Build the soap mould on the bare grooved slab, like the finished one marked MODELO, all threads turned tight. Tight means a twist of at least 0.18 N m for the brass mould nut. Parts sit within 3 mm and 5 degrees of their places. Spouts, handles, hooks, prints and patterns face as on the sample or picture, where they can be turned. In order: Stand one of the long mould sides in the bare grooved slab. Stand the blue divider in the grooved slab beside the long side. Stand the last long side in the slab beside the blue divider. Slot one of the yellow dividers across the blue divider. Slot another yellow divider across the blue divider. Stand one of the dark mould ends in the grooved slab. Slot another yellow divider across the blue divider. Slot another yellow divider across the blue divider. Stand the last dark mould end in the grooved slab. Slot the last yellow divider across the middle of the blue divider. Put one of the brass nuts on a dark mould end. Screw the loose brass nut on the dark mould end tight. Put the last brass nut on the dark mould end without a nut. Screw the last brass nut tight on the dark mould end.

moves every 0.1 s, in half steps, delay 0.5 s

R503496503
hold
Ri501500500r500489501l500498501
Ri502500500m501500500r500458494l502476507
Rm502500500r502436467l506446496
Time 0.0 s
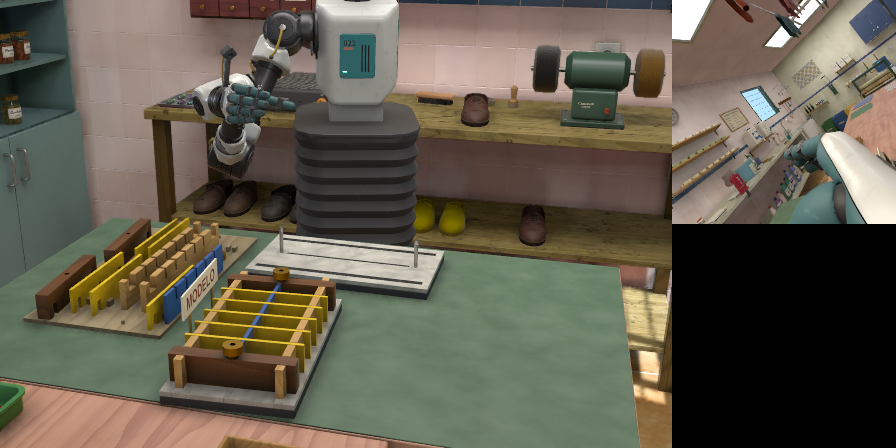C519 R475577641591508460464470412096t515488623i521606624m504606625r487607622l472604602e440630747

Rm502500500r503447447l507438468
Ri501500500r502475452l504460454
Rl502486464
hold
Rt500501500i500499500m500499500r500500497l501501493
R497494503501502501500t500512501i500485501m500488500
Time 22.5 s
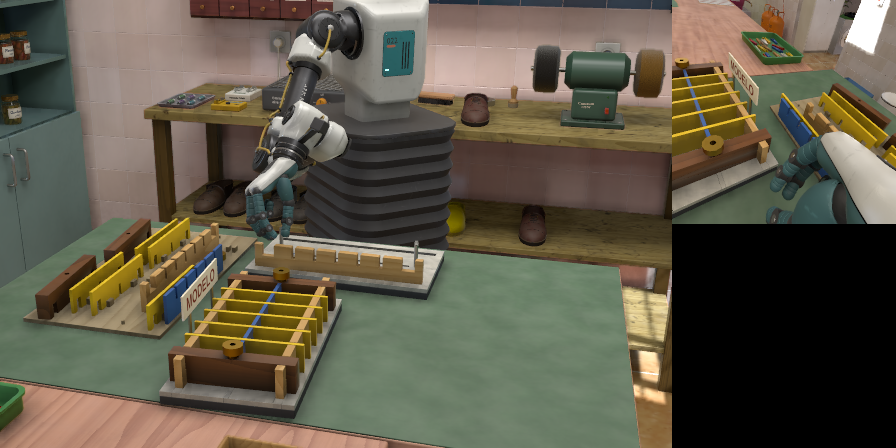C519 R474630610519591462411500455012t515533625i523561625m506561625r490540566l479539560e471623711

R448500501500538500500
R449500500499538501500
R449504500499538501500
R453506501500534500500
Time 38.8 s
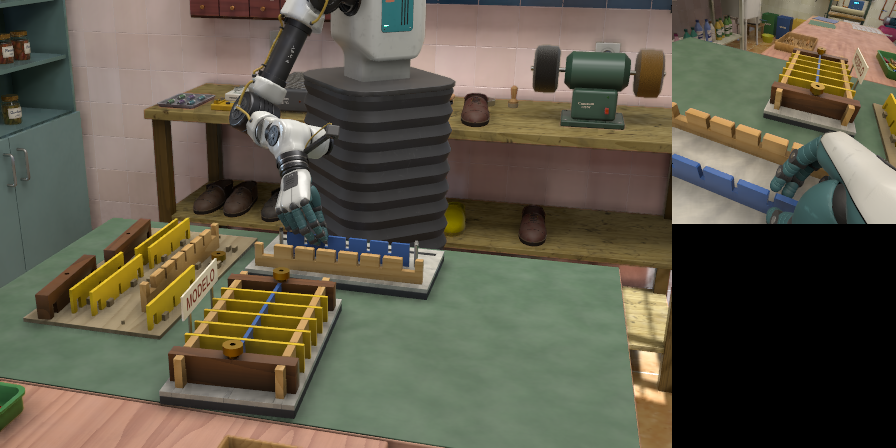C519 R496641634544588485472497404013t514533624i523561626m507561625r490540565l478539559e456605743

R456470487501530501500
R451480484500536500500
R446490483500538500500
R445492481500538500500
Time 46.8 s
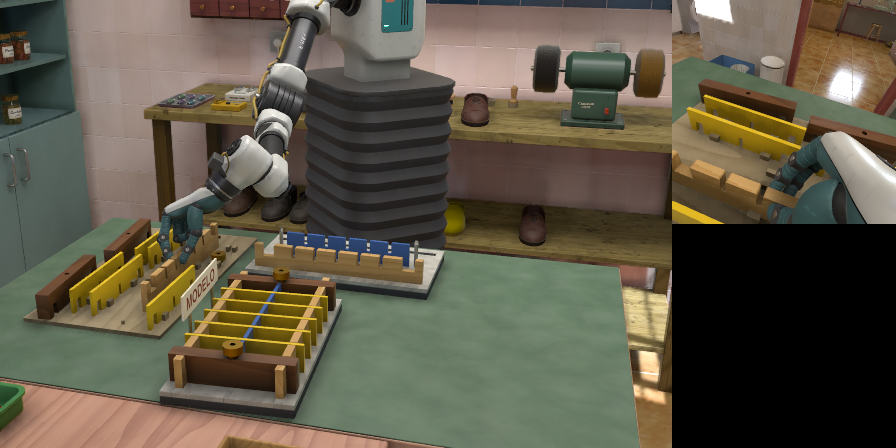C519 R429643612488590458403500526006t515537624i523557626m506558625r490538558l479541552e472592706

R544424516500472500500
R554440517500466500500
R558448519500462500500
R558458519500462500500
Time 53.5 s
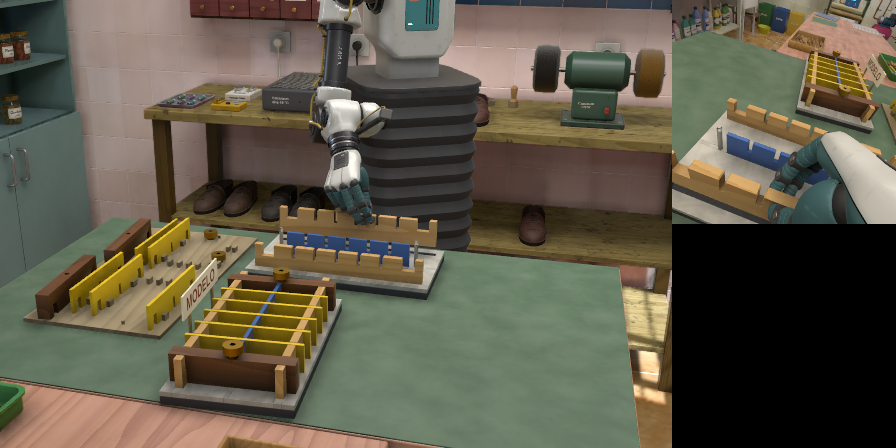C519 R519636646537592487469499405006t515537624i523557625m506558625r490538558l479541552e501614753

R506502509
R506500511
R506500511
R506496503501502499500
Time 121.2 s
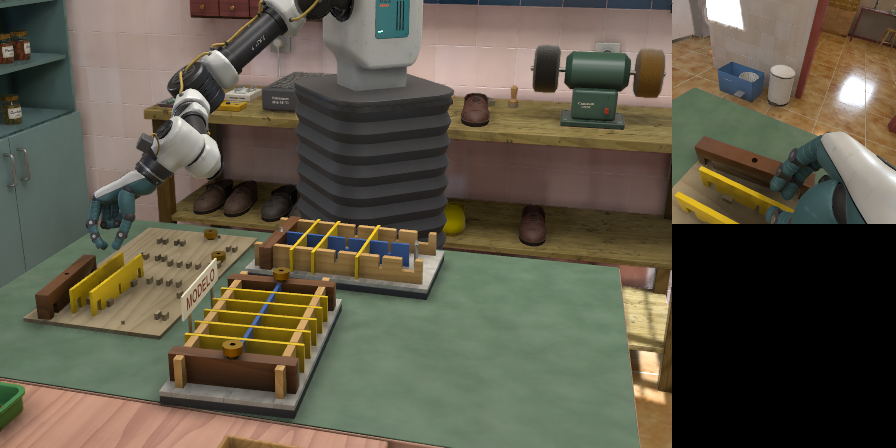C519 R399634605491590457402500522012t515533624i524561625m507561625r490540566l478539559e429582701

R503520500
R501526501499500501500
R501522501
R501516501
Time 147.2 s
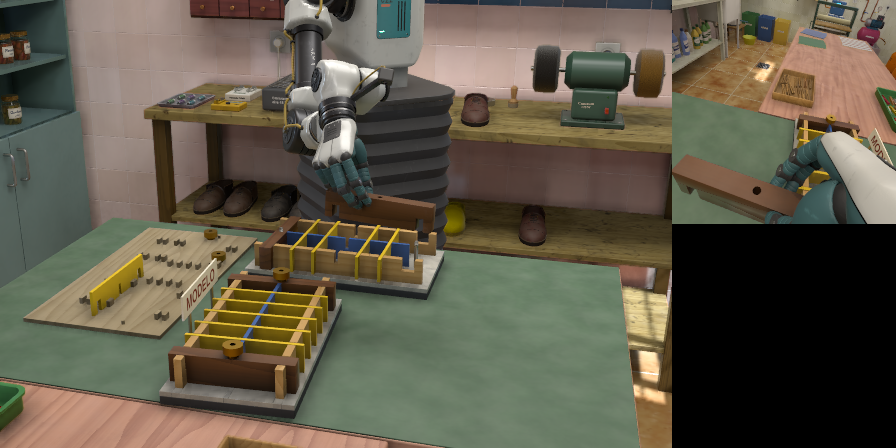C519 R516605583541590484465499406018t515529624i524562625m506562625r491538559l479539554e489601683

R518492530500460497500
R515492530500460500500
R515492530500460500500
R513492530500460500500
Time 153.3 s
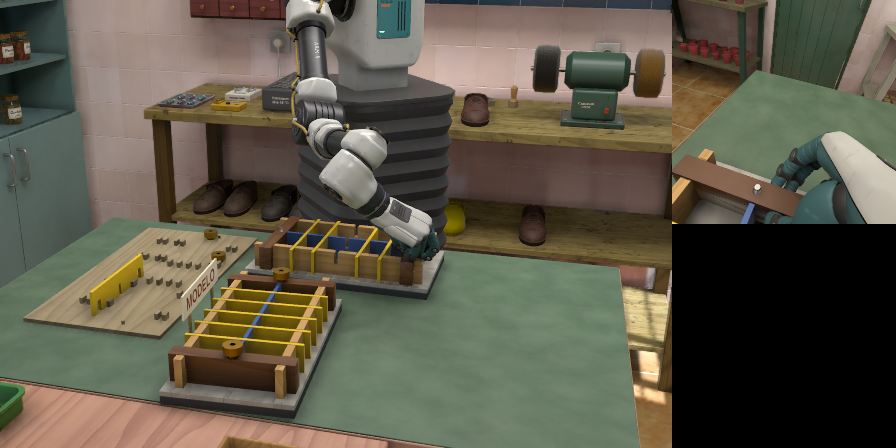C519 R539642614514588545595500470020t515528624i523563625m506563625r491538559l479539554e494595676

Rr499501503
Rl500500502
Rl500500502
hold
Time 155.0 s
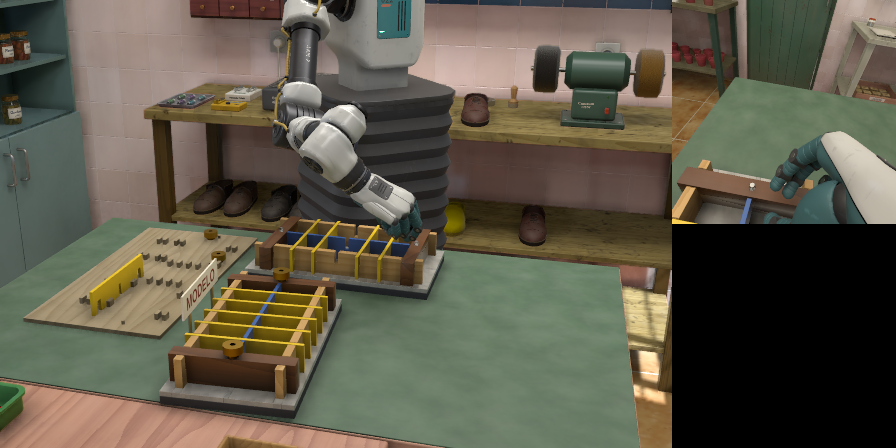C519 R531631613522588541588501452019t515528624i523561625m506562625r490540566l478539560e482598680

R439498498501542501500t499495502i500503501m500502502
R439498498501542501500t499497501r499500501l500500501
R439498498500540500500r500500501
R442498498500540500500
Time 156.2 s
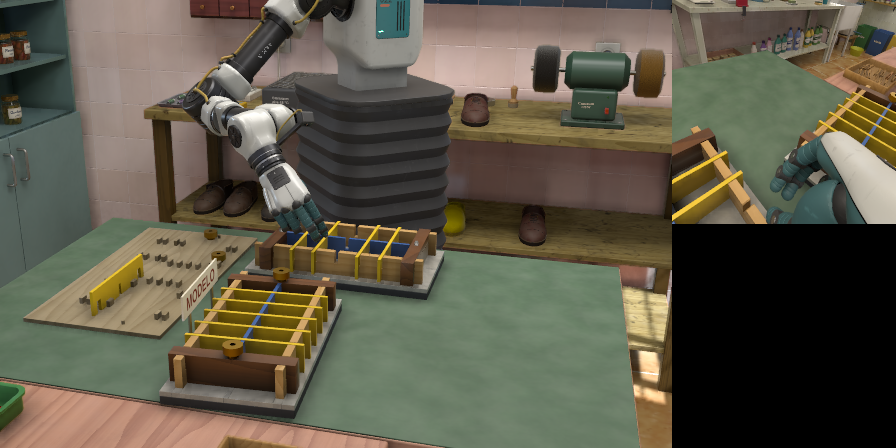C519 R493630610545589510519502402012t515533624i523560625m506560625r490540566l479539560e435590704

R442498498500542500500
R443498497500542500500
R443498497501542501500
R443498497501542501500
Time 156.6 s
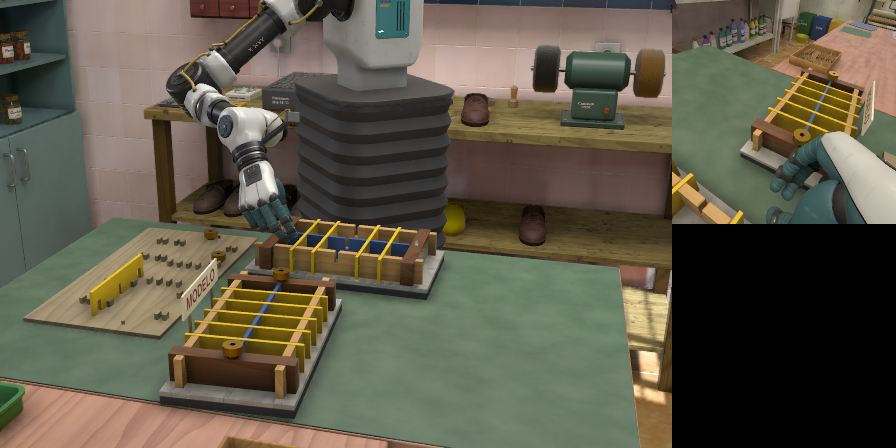C519 R480630609546589497489502401012t515533624i523560625m506560625r490540566l479539560e426582709

R443498497500542500500
R445498495499540501500
R445498495500540503500
R445498495501542501500
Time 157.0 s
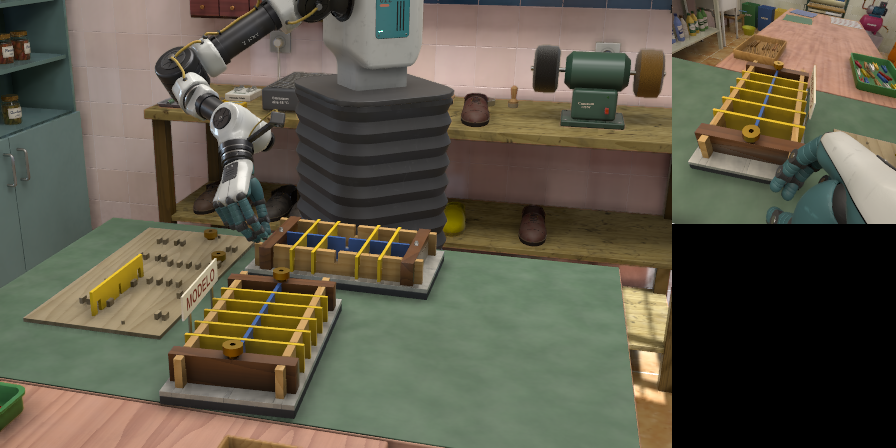C519 R468630608543589484461502408012t515533624i523560625m506560625r490540566l479539560e420575711

R445498495500542500500
R445496495500540500500
R445496495501540501500
R443498497501540501500
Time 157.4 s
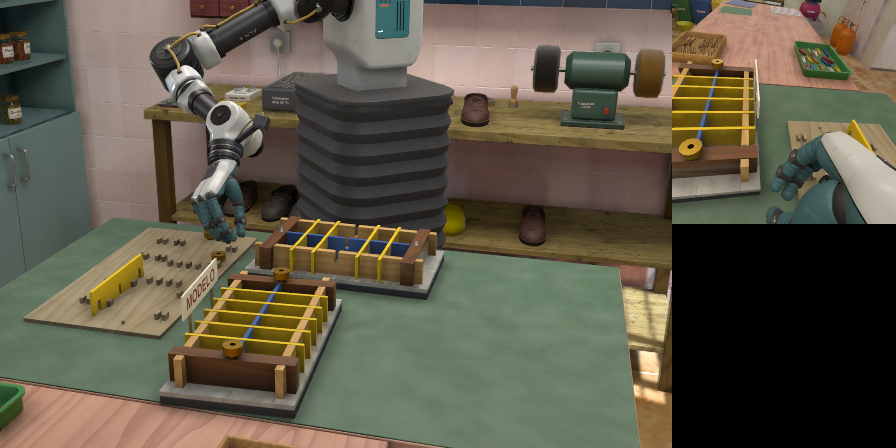C519 R455630607536589472436502423012t515533624i523560625m506560625r490540566l479539560e417570711

R446500497501540501500
R445498495500542503500
R446500494500542503500
R446502494500540500500
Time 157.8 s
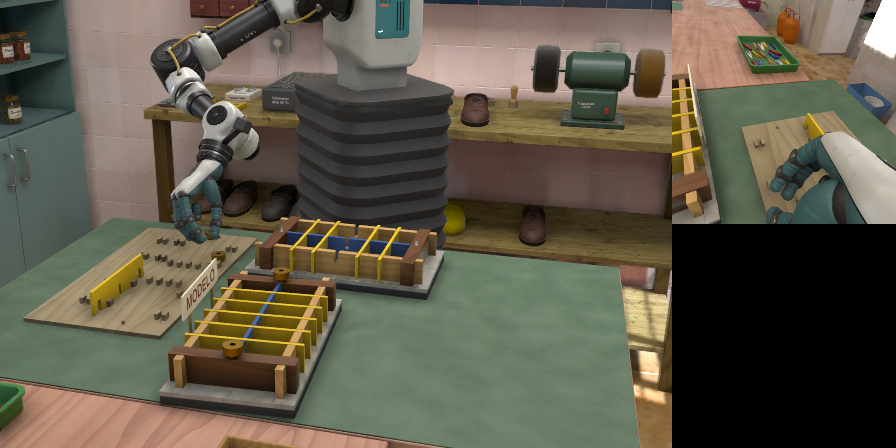C519 R443630606526589463416502445012t515533624i523560625m506560625r490540566l479539560e418571710

R445504495500540500500
R443504494500540503500
R446508494500540503500
R449510494500538503500
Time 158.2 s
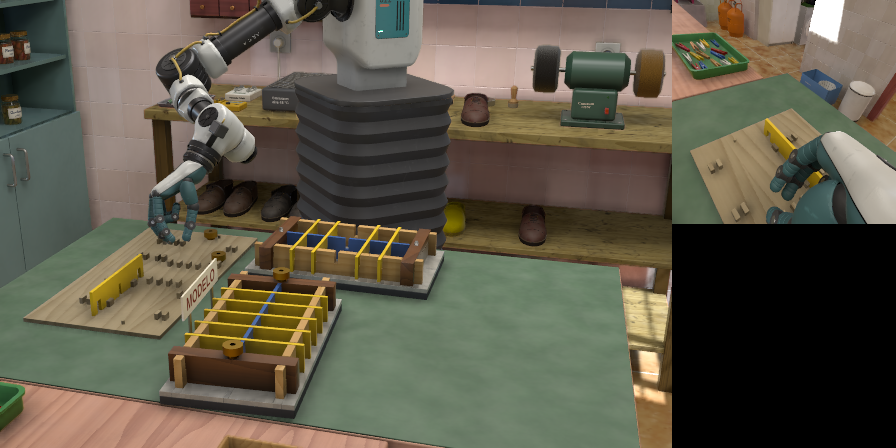C519 R430630605513590458404501473012t515533624i523560625m506560625r490540566l479539560e422577709

R459510495501532501500
R472508497500522500500
R486504500499512501500
R496500501
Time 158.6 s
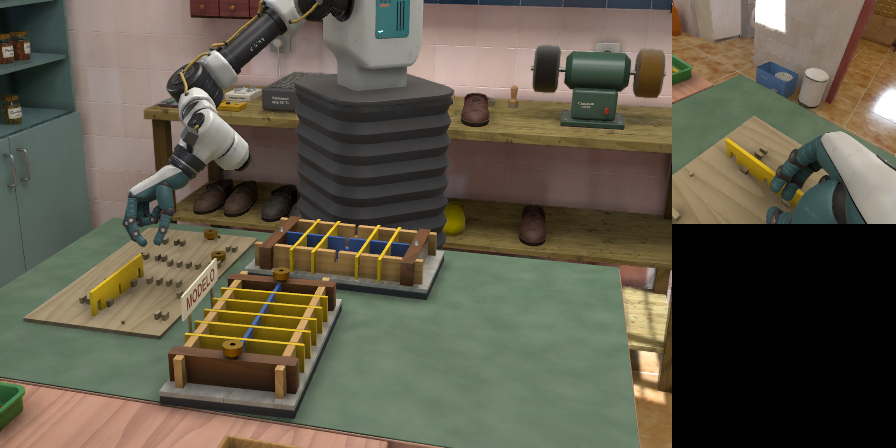C519 R417632604500590456400501502012t515533624i523560625m506560625r490540566l479539560e429584705

hold
R501496501500500500500
hold
R501504501
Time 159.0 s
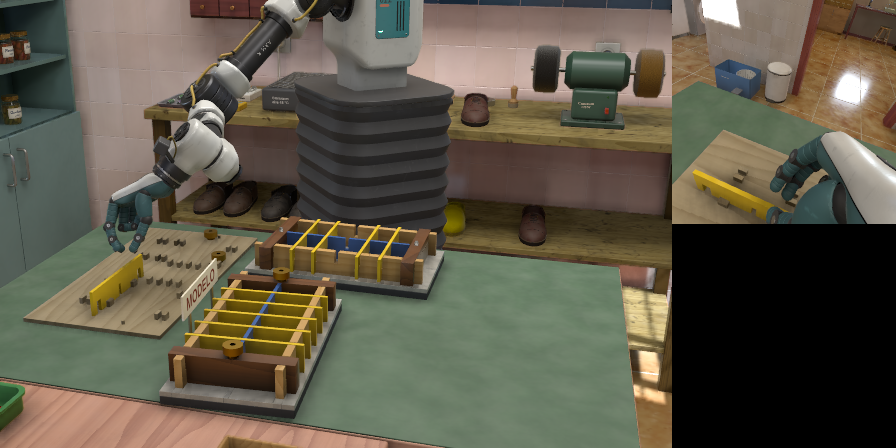C519 R408634602490590458403501524012t515533624i523560625m506560625r490540566l479539560e436588698

R501516501
R501526501
R501528501
R501526501
R503520500
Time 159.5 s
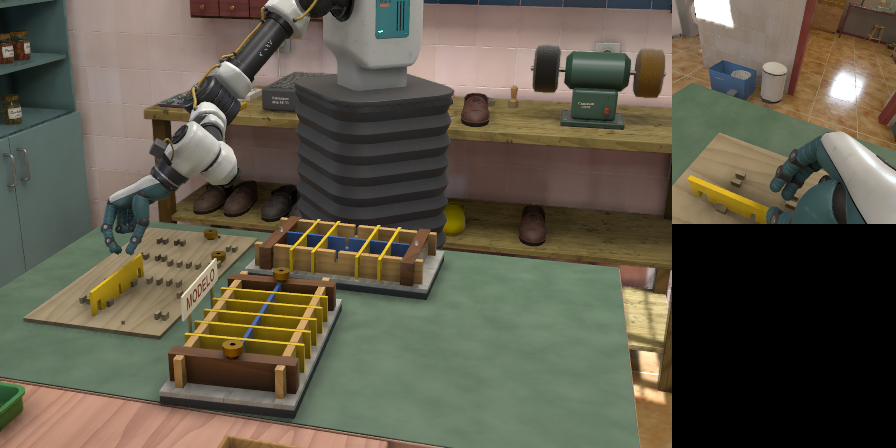C519 R407635603489590458403500526012t515533624i523560625m506560625r490540566l479539560e437589698

R503516503
R503514503
R501508501
hold
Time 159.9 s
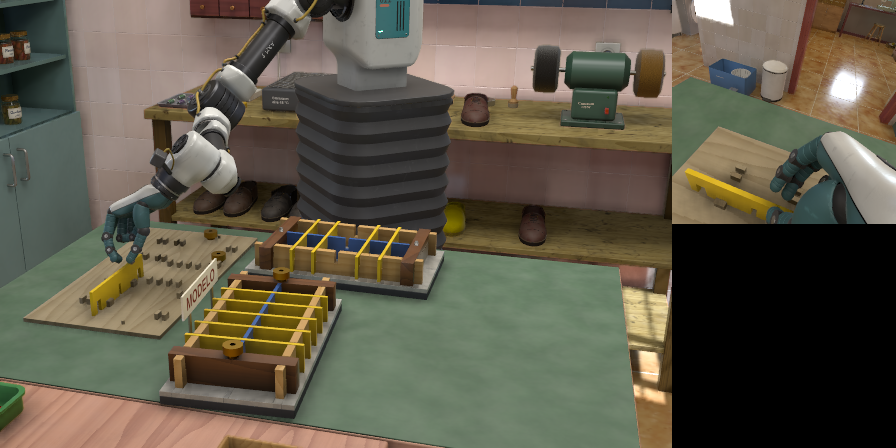C519 R407640602489590458403500526012t515533624i523560625m506560625r490540566l479539560e440591697

hold
Rt500501500i500498500m500497500
Rt500504500i500496500m500495500
Ri500495500m500495500
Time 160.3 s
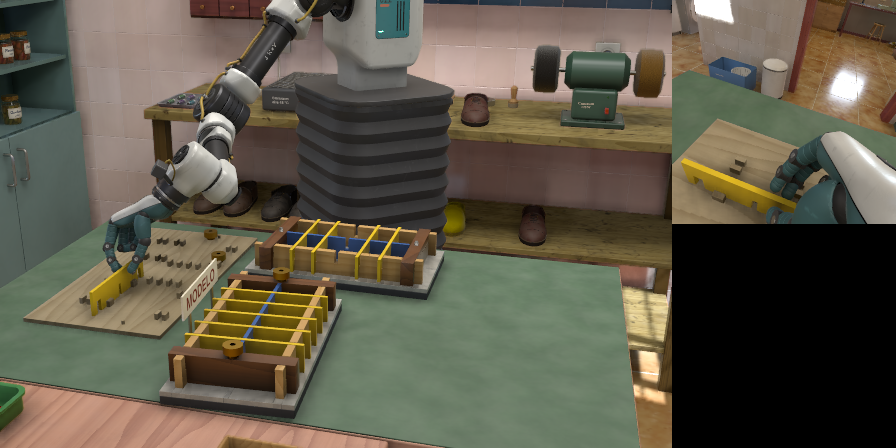C519 R407645603489590458403500526012t515533624i523560625m506560625r490540566l479539560e443593697

Ri500495500m500494500
Rt500503501i500495500m500494500
Rt500499500i500495500m500499499
Rt501506498i500498499m500497498l500500499
Rt502516493i499495497m499493495r500500497l500500497
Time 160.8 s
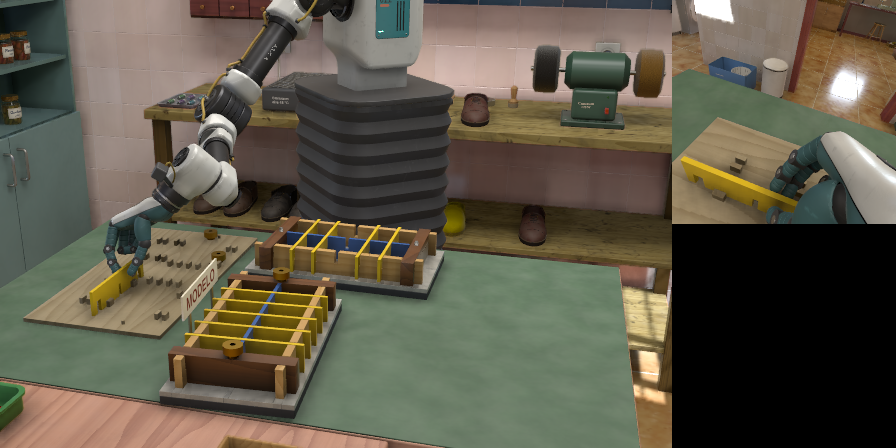C519 R407645602489590458403500526010t515534624i523559625m506558626r490540566l479539560e443594697

Rt503526489i498491495m499489494l501500497
Ri497489495m499488494r500500497
Rr500500497l501501497
Rr500500497
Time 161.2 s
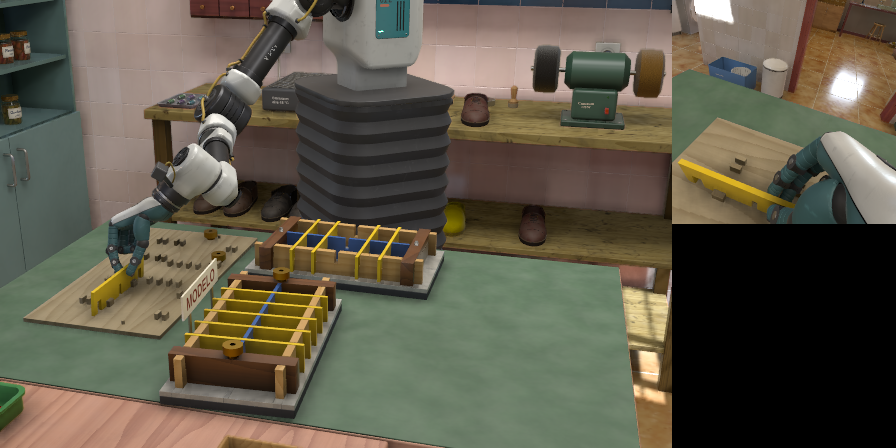C519 R407645602489590458403500526003t515535625i524554626m507554626r490540566l479539560e443594697

hold
Rr500498497l500500498
hold
hold
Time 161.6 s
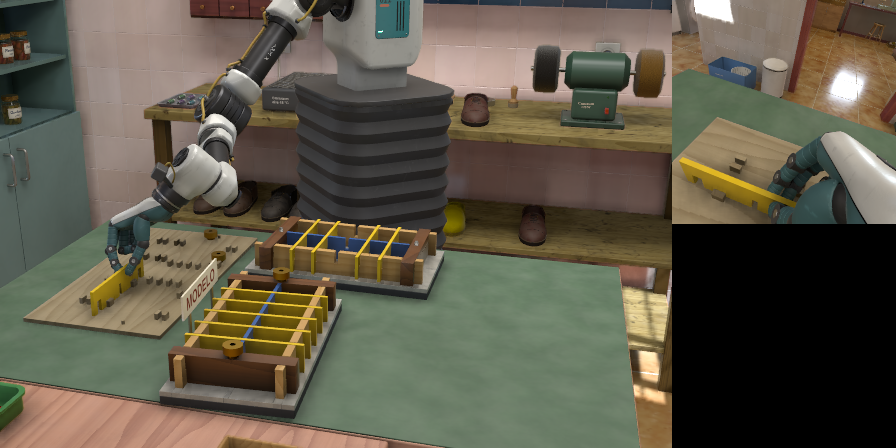C519 R407645602489590458403500526000t515538623i524554625m507554625r490540563l479539557e443594697

hold
hold
hold
hold
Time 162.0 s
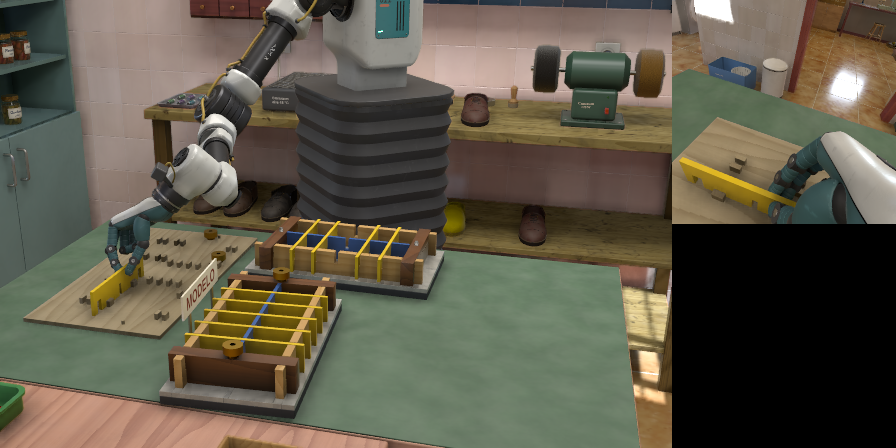C519 R407645602489590458403500526000t515538623i523554625m508554625r490540560l479540554e443594697

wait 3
R501478501
R504458501
R508430500
R518412496
R538406488
R560414481
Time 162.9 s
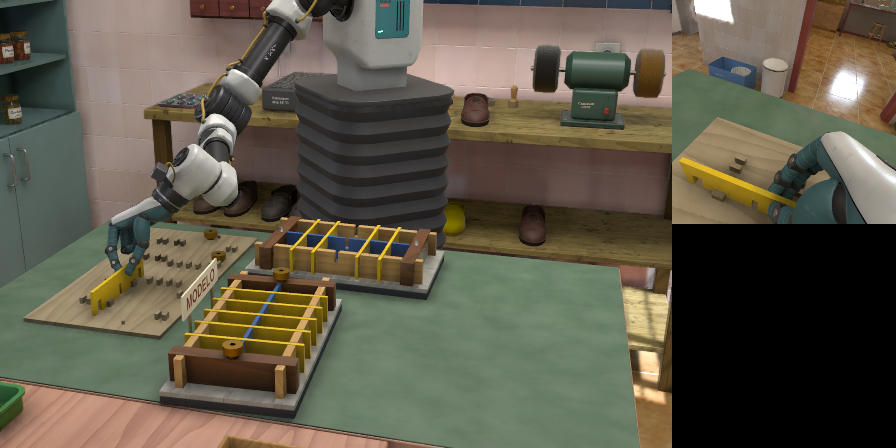C519 R407645602489590458403500526000t515538623i523554625m508554625r491538559l479540553e443594697

R578428474500498500500
R589442471
R596454470500496500500
R599462470
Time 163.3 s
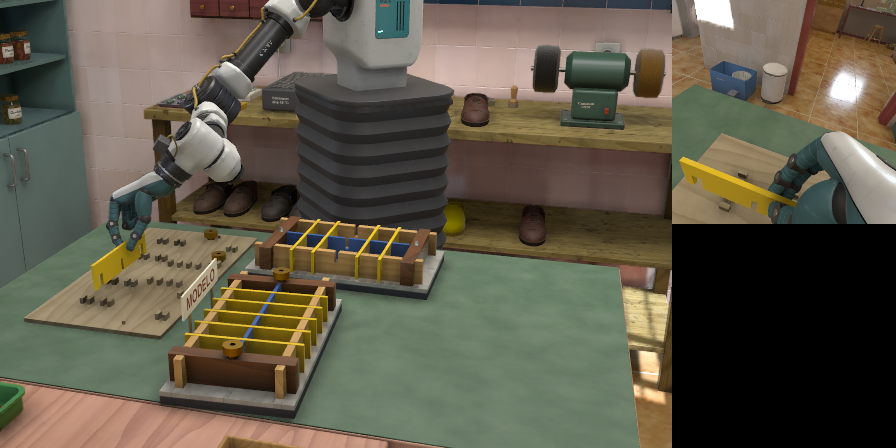C519 R409631602489590458403500526000t515538623i523554625m508553625r491538559l479540553e438589697

R599470472500496500500
R601472474500496500500
R603474477500496500500
R605474481499494499500
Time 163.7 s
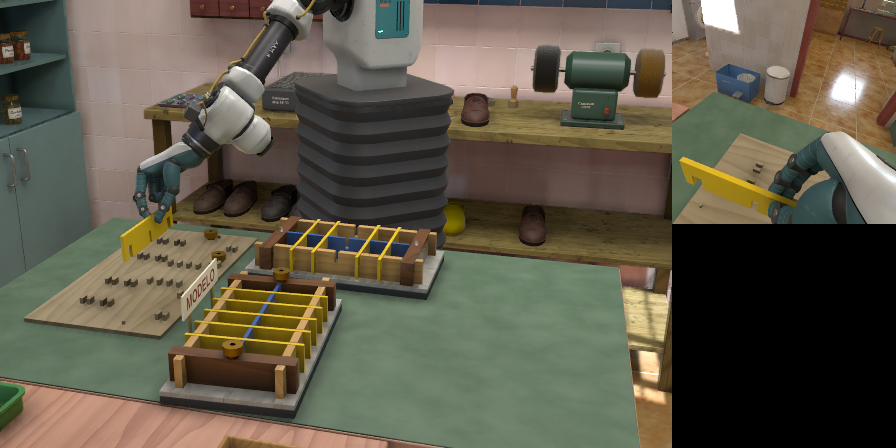C519 R425617596489590457403500525000t515538623i523554625m508553625r491538559l479540553e446591690

R605476492499494499500
R603480505499492499500
R602494520499490499500
R597512533499490499500
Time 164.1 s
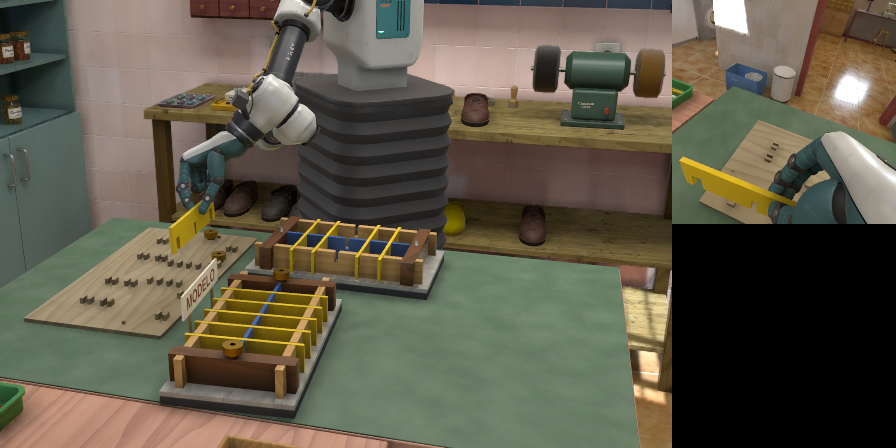C519 R446611589491590458402500522000t515538623i523554625m508553625r491538559l479540553e466595681

R587532537
R573544534501494499500
R552542524
R531534514499498499500
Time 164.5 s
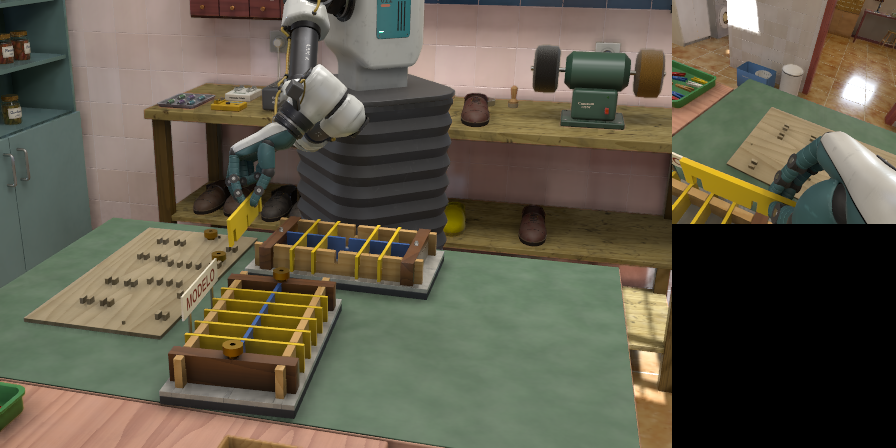C519 R468607587494590457401501517000t515538623i523554625m508553625r491538559l479540553e484596677

R513516507
R504504504
hold
hold
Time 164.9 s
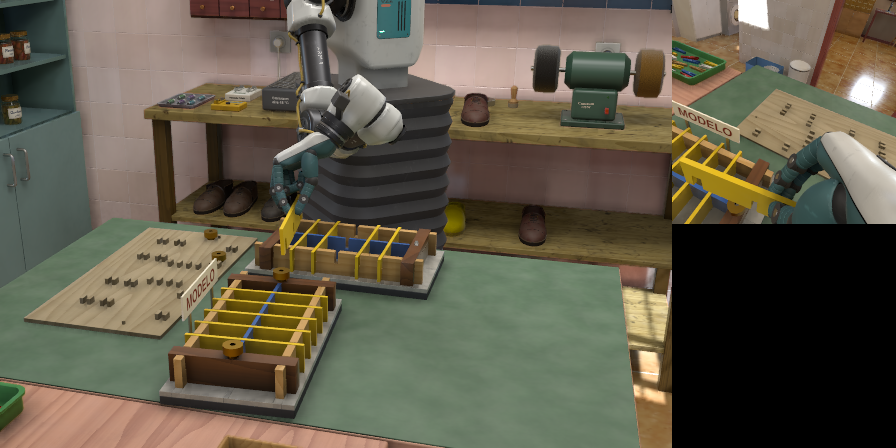C519 R486615594496590457401502512000t515538623i523554625m508553625r491538559l479540553e497601683

hold
B498505497
R500496503 B493515492
B488525486
B484535480
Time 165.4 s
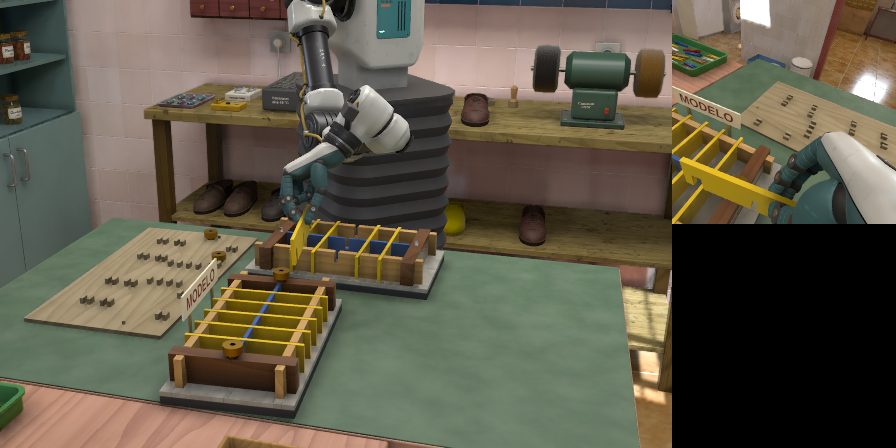C519 R488618595497590456401502512000t515538623i523554625m508553625r491538559l479540553e500603686

B482541476
B480546474
B479548473
B479546474
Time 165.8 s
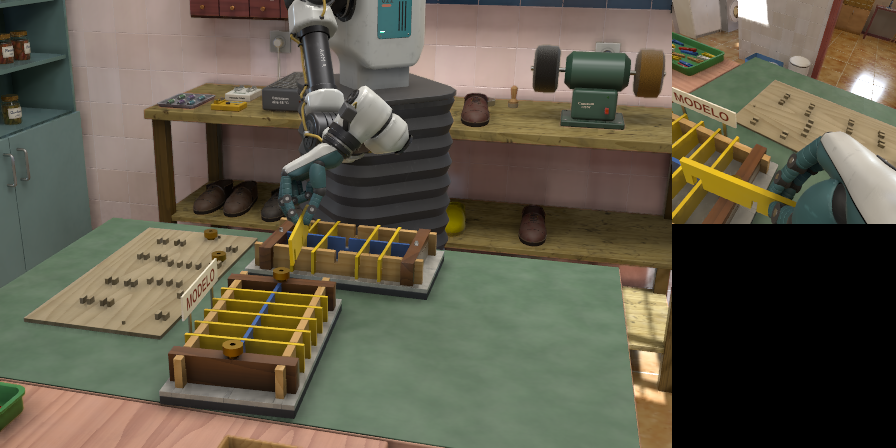C519 R488619597497590457401503513000t515538623i523554625m508553625r491538559l479540553e501603689

B481542476
B484537479
B487529483
B491519489
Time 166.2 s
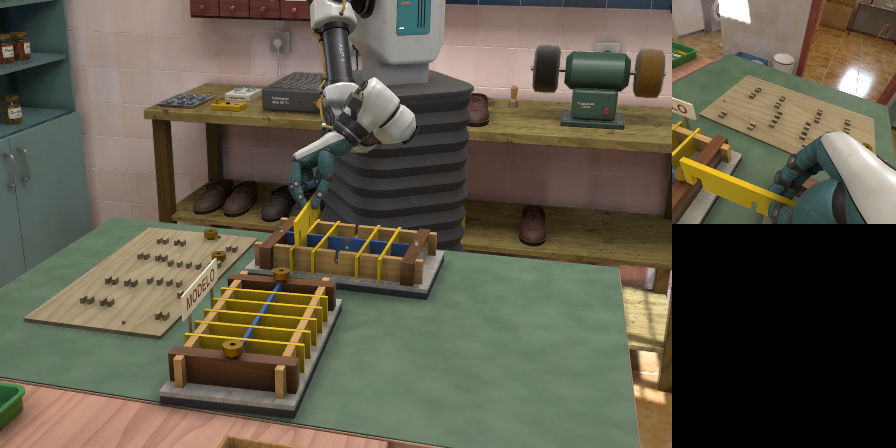C519 R491618617493590456402502520000t515538623i523554625m508553625r491538559l479540553e509603705

hold
hold
hold
hold
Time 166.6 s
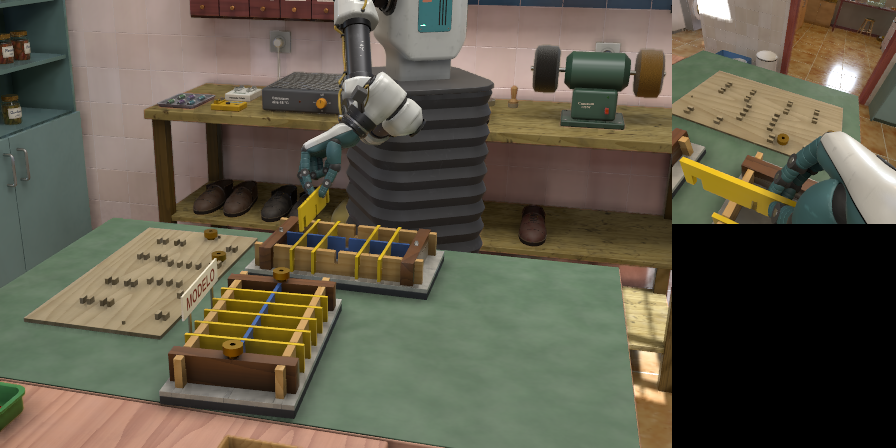C519 R494618634490590457404502527000t515538623i523554625m508553625r491538559l479540553e518603721

hold
hold
hold
hold
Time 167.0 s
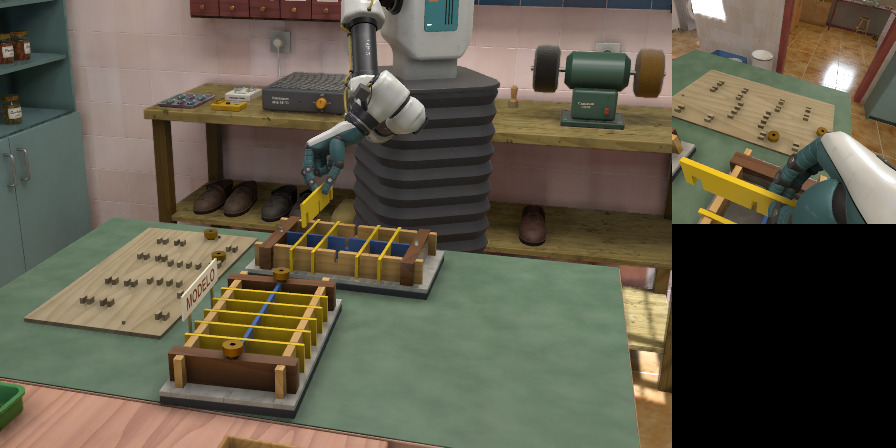C519 R495618637490590457404502528000t515538623i523554625m508553625r491538559l479540553e521603725

hold
hold
hold
R520500503500500503500
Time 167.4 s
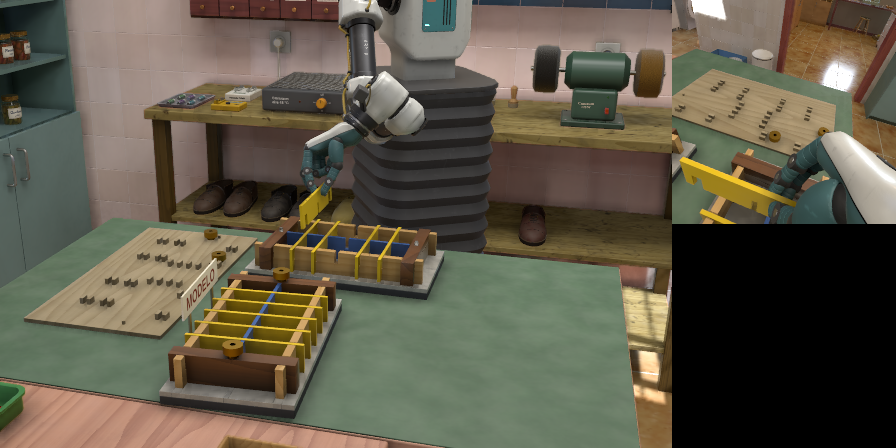C519 R495618637490590457404503528000t515538623i523554625m508553625r491538558l479540553e522603725

R541506505501500504500
R564520505501500507500
R574532503501500510500
R559536503
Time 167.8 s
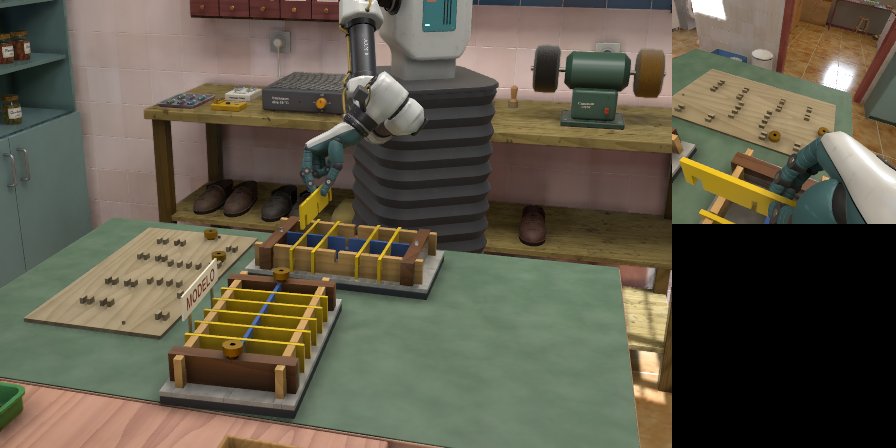C519 R495619636490590457404502528000t515538623i523554625m508553625r491538559l479540553e521603725

R533528502
R511516503
hold
hold
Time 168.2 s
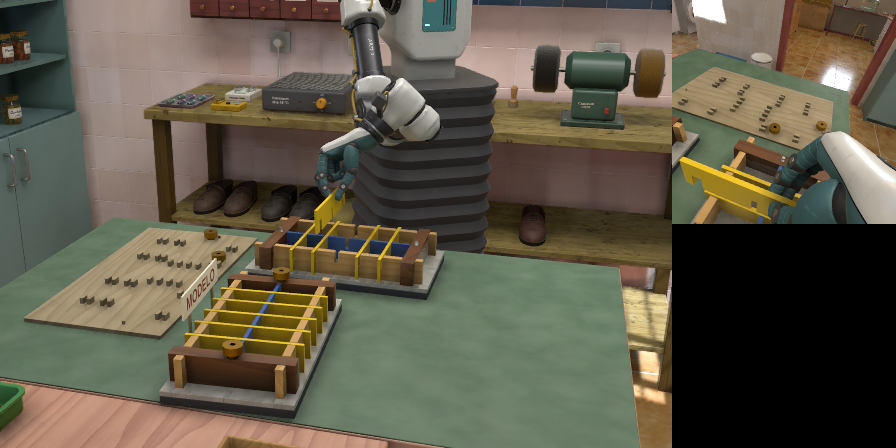C519 R504622637486590458404499528000t515538623i523554625m508553625r491538559l479540553e528603726

hold
R503496503501500501500
R503500503501500507500
R503506503503500511500
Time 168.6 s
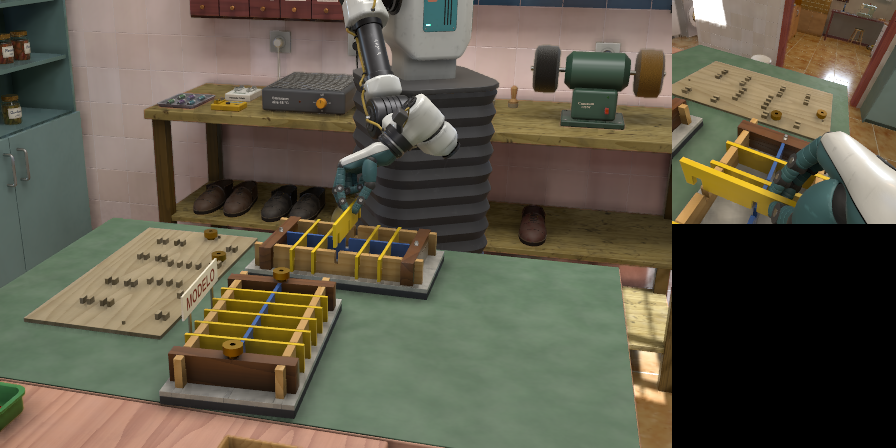C519 R510628637484590459404496528000t515538623i523554625m508553625r491538558l479540553e534602727

R501508504
R500508503
R500508503499500501500
R501508501
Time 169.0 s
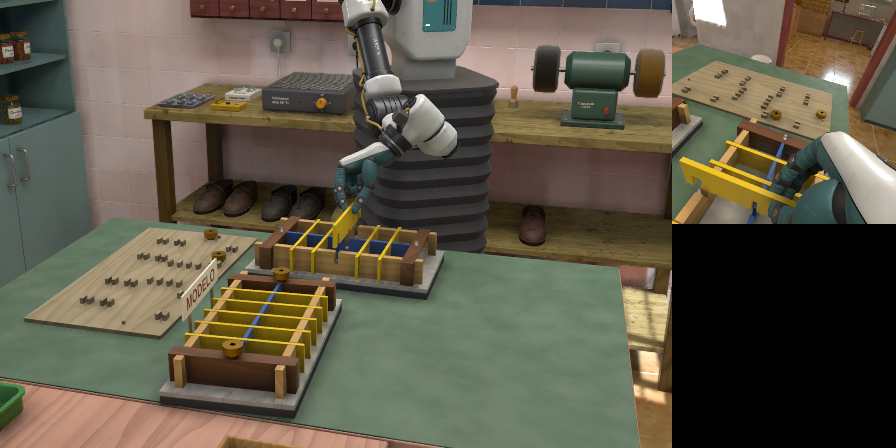C519 R510628637484590459404496528000t515538623i523554625m508553625r491538558l479540553e534602727

R503508503
R503508503
R500508503
R500508503
